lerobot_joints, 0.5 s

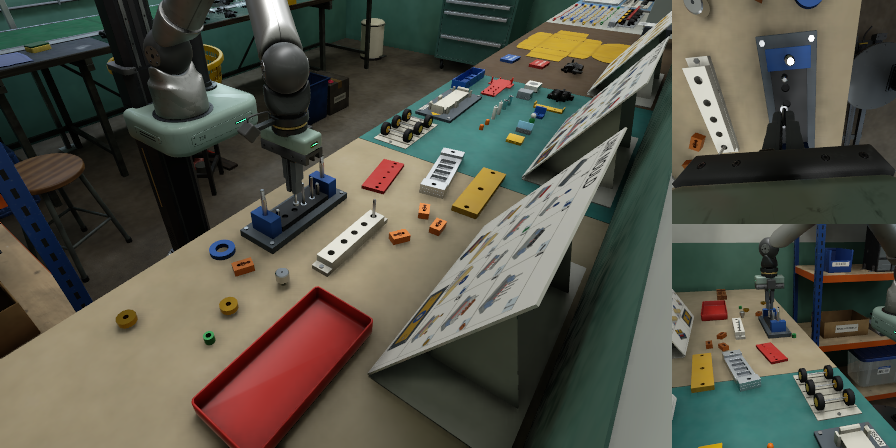R joints -12 40 -35 94 27 54 57, 578 -122 89, 0 0 -100, -100 0 0, 4. Torso joints 474. Camera 1042 -588 516, -48 62 -63, 79 61 0
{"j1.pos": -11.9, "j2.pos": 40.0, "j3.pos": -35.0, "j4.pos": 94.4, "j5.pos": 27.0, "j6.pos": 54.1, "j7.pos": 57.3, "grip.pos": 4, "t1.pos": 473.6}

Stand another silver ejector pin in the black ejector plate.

{"j1.pos": -11.9, "j2.pos": 39.7, "j3.pos": -35.0, "j4.pos": 95.5, "j5.pos": 26.9, "j6.pos": 53.5, "j7.pos": 57.1, "grip.pos": 0, "t1.pos": 473.6}
